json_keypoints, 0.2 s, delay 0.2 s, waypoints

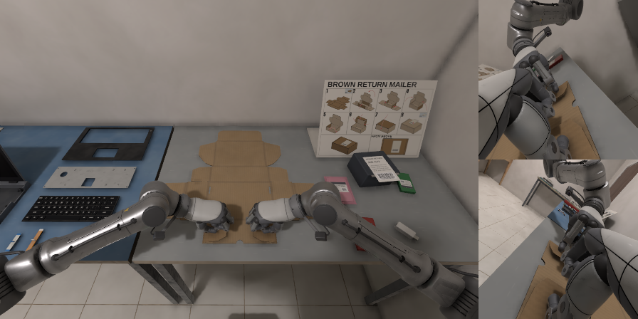R 430 -50 20, 0 34 -94, 0 94 34, 7, tips 15 23 122, 22 45 69, 6 47 80, -11 43 71. L 430 46 20, 0 -34 -94, 0 94 -34, 8, tips 15 -22 121, 22 -45 69, 6 -47 80, -11 -43 71. Base. Head 0 47. Camera 134 0 659, 68 0 -73, 0 -100 0
{"right": {"points": [429.9, -91.1, 133.0, 429.9, -63.1, 15.5, 430.0, -37.7, 24.7], "thumb": [15.2, 22.8, 121.5], "index": [22.0, 44.9, 69.0], "middle": [6.5, 47.2, 80.2], "ring": [-10.7, 43.5, 71.3]}, "left": {"points": [430.9, 87.4, 133.1, 430.4, 59.5, 15.5, 430.5, 32.8, 25.2], "thumb": [15.0, -21.7, 121.4], "index": [22.1, -45.4, 68.8], "middle": [6.5, -47.1, 80.4], "ring": [-10.8, -43.0, 71.4]}, "base": [0.0, 0.0, 0.000], "head": [-0.001, 0.819]}

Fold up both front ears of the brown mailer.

{"right": {"points": [432.4, -98.2, 163.8, 432.5, -83.6, 43.9, 432.6, -56.9, 50.2], "thumb": [15.0, 23.3, 122.2], "index": [22.0, 44.9, 68.9], "middle": [6.5, 46.8, 79.9], "ring": [-10.7, 43.6, 71.3]}, "left": {"points": [433.3, 93.9, 163.1, 433.3, 80.2, 43.0, 433.1, 51.6, 49.9], "thumb": [14.5, -20.3, 122.6], "index": [22.1, -45.2, 68.7], "middle": [6.8, -46.6, 81.0], "ring": [-10.9, -43.0, 71.3]}, "base": [-0.1, 0.0, -0.001], "head": [-0.009, 0.819]}
